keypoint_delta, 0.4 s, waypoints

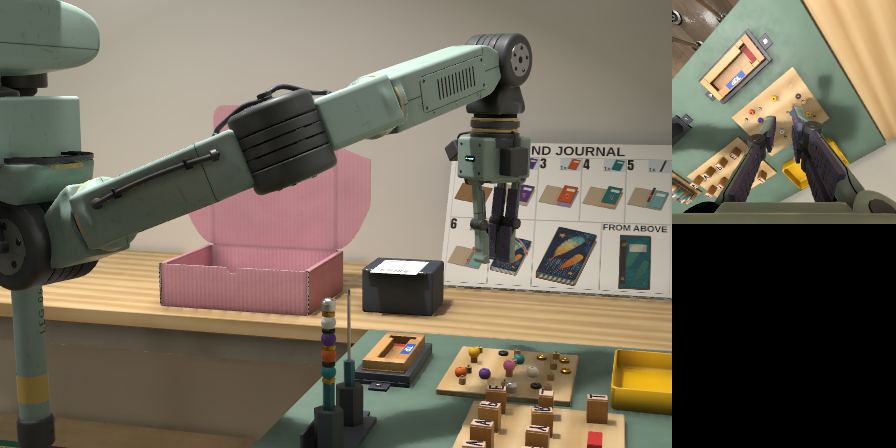R 206 208 1217, -1 100 0, 83 1 57, 20. Camera 369, 0 14 99, 100 0 0

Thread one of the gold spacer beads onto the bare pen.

R560537466497500510506500493
